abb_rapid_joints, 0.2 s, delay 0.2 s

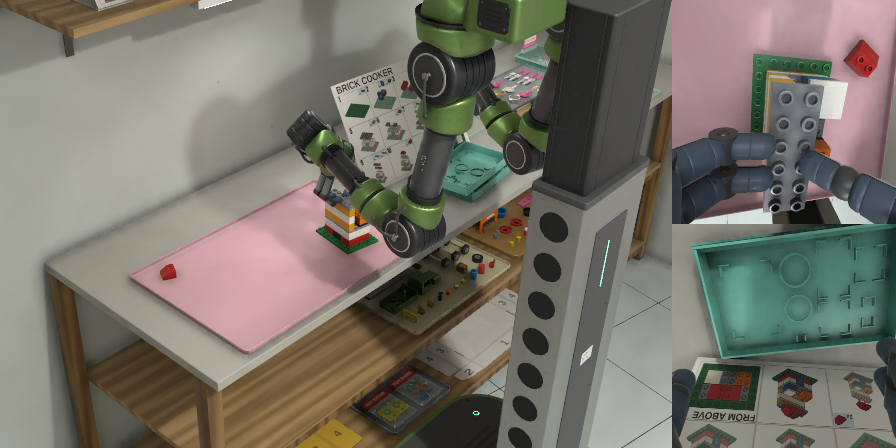R joints 16 6 115 -38 -102 -126, 462 -400 937, 0 0 -100, -9 100 0, 126, tips 0 -75 146, 12 74 147, -12 74 147. L joints -5 4 109 50 -108 104, 458 87 897, -1 -13 -99, -17 -98 13, 15, tips 0 18 129, 12 -14 127, -12 -14 127. Torso joints 641. Base. Camera -833 1528 2034, 57 -63 -53, -74 -68 1
T_ROB_R: MoveAbsJ [16.0,6.4,114.9,-37.9,-101.6,-125.6], vmax, fine, tool0;
T_ROB_R: g_MoveTo 126.1;
T_ROB_R: Set_thumb [0.0,-74.9,145.6];
T_ROB_R: Set_index [11.5,73.7,146.7];
T_ROB_R: Set_middle [-11.5,73.7,146.7];
T_ROB_L: MoveAbsJ [-5.2,3.9,108.8,50.5,-107.8,103.8], vmax, fine, tool0;
T_ROB_L: g_MoveTo 14.7;
T_ROB_L: Set_thumb [0.0,18.3,128.9];
T_ROB_L: Set_index [11.5,-13.5,127.4];
T_ROB_L: Set_middle [-11.5,-13.5,127.0];
Set_torso [640.7];
Set_base [0.0,0.0,0.0];

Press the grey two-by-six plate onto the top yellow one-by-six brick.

T_ROB_R: MoveAbsJ [15.9,6.7,114.9,-38.0,-101.8,-125.8], vmax, fine, tool0;
T_ROB_R: Set_index [11.5,73.6,146.7];
T_ROB_R: Set_middle [-11.5,73.6,146.7];
T_ROB_L: MoveAbsJ [-5.0,3.8,108.1,50.7,-107.6,103.5], vmax, fine, tool0;
T_ROB_L: g_MoveTo 0.0;
T_ROB_L: Set_thumb [0.0,7.1,124.6];
T_ROB_L: Set_index [11.5,-8.2,127.8];
T_ROB_L: Set_middle [-11.5,-9.7,128.4];
Set_torso [639.3];
Set_base [0.2,-0.1,0.0];
